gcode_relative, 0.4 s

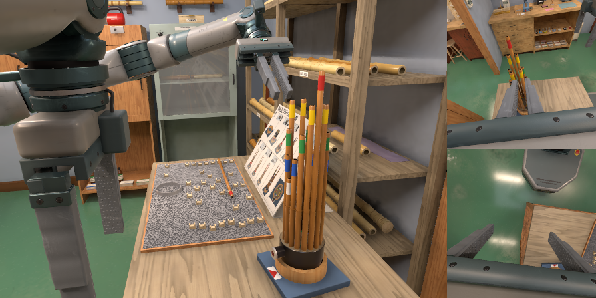R 469 -231 278, 0 0 -100, 0 100 0, 128. L 781 107 397, 6 -81 -58, -100 -7 -2, 17. Base. Camera 567 -526 489, 13 94 -31, 99 -14 -3

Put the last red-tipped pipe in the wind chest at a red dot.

T2 G91 G1 X-18.3 Y72.0 Z-62.9 A16.2 B1.1 C-0.9 S16.8
